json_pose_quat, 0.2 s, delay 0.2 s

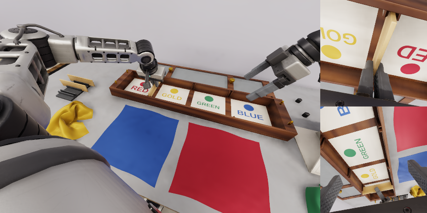R 551 -4 175, -11 49 -87, -97 -22 0, 110. L 509 354 56, 41 10 -91, -26 97 0, 4. Base. Head 35 46. Camera 106 46 424, 57 40 -72, 57 -82 0
{"right": {"position": [0.551, -0.004, 0.175], "rotation": [0.161, -0.755, 0.602, 0.201], "gripper": 0.110}, "left": {"position": [0.509, 0.354, 0.056], "rotation": [0.214, -0.127, 0.968, 0.026], "gripper": 0.004}, "base": [0.000, 0.000, 0.000], "head": [0.609, 0.804]}

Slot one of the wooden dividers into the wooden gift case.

{"left": {"position": [0.509, 0.356, 0.040], "rotation": [0.214, -0.126, 0.968, 0.029], "gripper": 0.000}, "head": [0.608, 0.804]}
